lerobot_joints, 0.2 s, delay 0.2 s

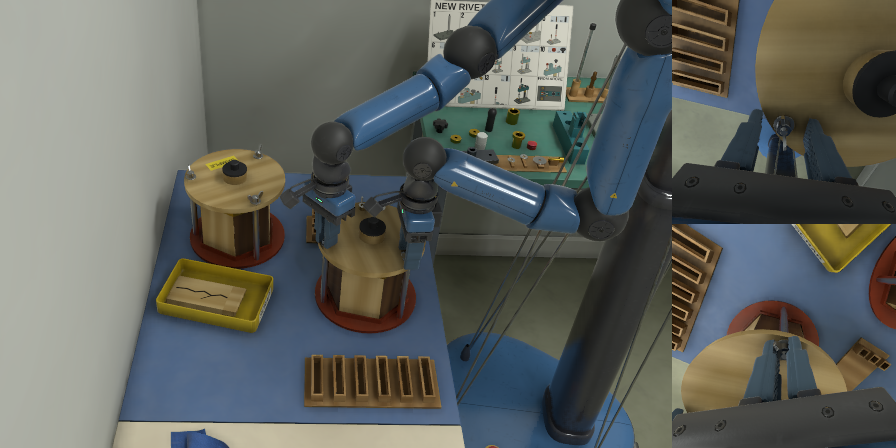R joints -41 50 28 0 -79 171, 540 178 186, 0 -1 -100, 77 -64 0, 13. L joints -4 -8 116 0 -107 -164, 378 196 185, 0 0 -100, 22 -98 0, 46. Torso joints 828. Base. Camera 448 1275 1149, 5 -76 -64, -99 -11 5
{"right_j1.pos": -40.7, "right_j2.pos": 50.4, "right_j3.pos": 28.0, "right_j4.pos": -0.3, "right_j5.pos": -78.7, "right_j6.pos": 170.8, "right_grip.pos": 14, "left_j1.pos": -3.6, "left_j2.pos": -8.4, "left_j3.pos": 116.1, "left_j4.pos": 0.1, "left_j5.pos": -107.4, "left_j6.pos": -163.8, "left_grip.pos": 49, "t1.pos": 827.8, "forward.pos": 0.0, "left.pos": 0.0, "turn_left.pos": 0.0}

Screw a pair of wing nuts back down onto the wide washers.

{"right_j1.pos": -40.6, "right_j2.pos": 50.5, "right_j3.pos": 27.7, "right_j4.pos": -0.2, "right_j5.pos": -78.5, "right_j6.pos": 171.0, "right_grip.pos": 0, "left_j1.pos": -4.0, "left_j2.pos": -8.4, "left_j3.pos": 116.1, "left_j4.pos": -0.2, "left_j5.pos": -107.3, "left_j6.pos": -114.8, "left_grip.pos": 49, "t1.pos": 827.8, "forward.pos": -0.1, "left.pos": 0.1, "turn_left.pos": 0.0}
